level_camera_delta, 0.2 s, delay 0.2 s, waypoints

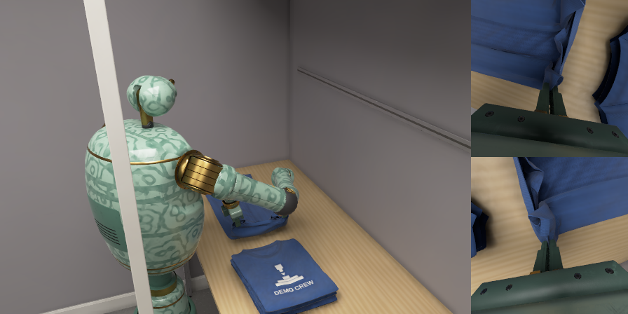R 163 982 1587, 5 96 26, -32 -24 92, 3. L -35 980 1526, 15 95 29, 32 23 -92, 4. Base. Camera 1072, -2 41 91, 100 4 0

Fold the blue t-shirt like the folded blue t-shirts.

R500493500499500500498 L500492500499500501496 B500500500
